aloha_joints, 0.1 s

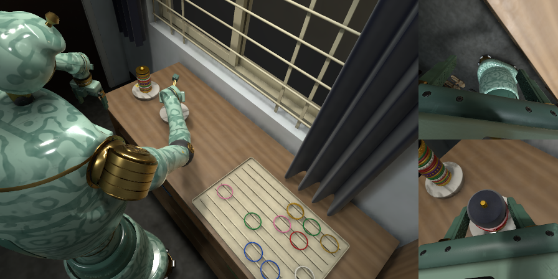R joints 50 2 -46 63 35 -54 -153, 659 16 124, 64 37 -68, 50 -87 0, 67. L joints 80 60 -91 115 103 -94 95, 423 280 165, 1 0 -100, 17 -98 0, 110. Torso joints 319. Base. Camera -132 -501 980, 58 23 -78, 42 -90 5
[1.397, 1.046, -1.591, 2.001, 1.790, -1.642, 1.651, 1.00, 0.870, 0.032, -0.810, 1.098, 0.615, -0.951, -2.667, 0.61, 0.319, 0.000, 0.000, 0.000]

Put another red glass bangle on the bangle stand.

[1.397, 1.046, -1.591, 2.001, 1.790, -1.642, 1.651, 1.00, 0.868, 0.032, -0.821, 1.070, 0.617, -0.914, -2.691, 0.74, 0.319, 0.000, 0.000, 0.000]
